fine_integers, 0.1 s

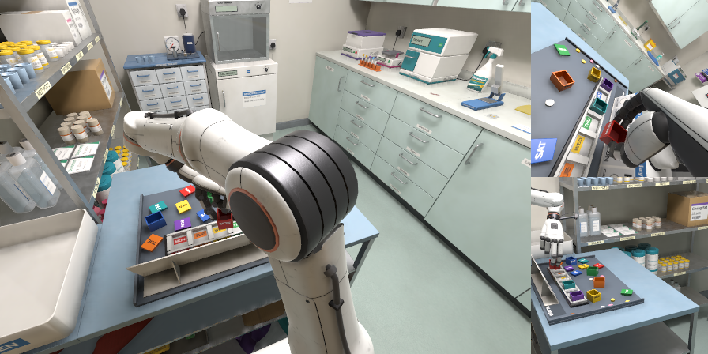R 482 83 130, -18 2 -98, -20 -98 2, 37, tips 21 38 176, 34 97 178, 9 97 177, -14 61 79, -31 59 72. Base. Camera 21 127 632, 72 -27 -64, -34 -94 0
48208,8332,12976,31128,-3191,-2788,3747,2136,3799,17647,3392,9670,17795,907,9681,17734,-1445,6115,7913,-3109,5929,7212,0,0,0

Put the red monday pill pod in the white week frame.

49347,13306,11435,31268,-2096,-2728,2248,2175,4847,17415,3337,9169,17693,883,9145,17560,-1438,6093,7898,-3014,5886,7294,-6,3,-1
